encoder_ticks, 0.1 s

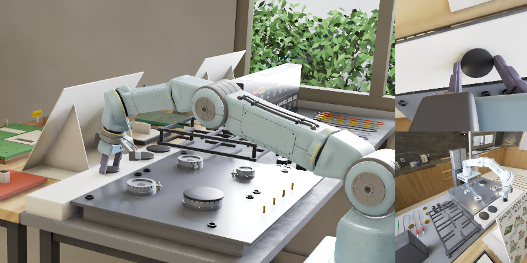R joints 11 72 -7 35 -8 70 -36, 811 -158 61, 25 -1 -97, 0 -100 1, 54. Torso joints 515. Base. Camera -151 1263 585, 42 -88 -23, -89 -45 5
2169,2863,1966,2441,1953,2847,1637,54,515,0,0,2048

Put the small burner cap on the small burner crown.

2171,2839,1967,2472,1955,2840,1635,45,515,0,0,2048
